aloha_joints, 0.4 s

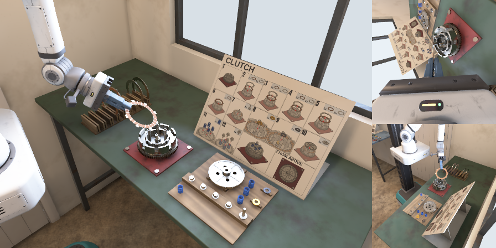R joints -36 39 142 -104 59 92, 459 60 160, 65 -56 -52, -38 35 -85, 2. Torso joints 590. Camera 188 -643 672, 45 64 -62, 82 -57 1
[-0.624, 0.685, 2.473, -1.819, 1.029, 1.609, 0.02, 0.590]

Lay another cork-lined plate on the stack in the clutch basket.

[-0.522, 1.061, 2.449, -2.074, 1.544, 1.899, 0.00, 0.591]
